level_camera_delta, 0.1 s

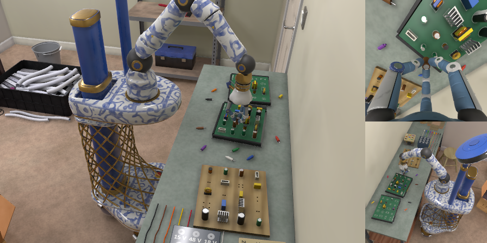R 237 825 1105, -1 100 0, 100 1 -5, 12, tips 0 -14 146, 12 7 147, -13 7 146. Base. Camera 940, 0 61 79, 100 0 0

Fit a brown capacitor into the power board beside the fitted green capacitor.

R514499554500486500488t500507496i490494495m510494494 B500500500
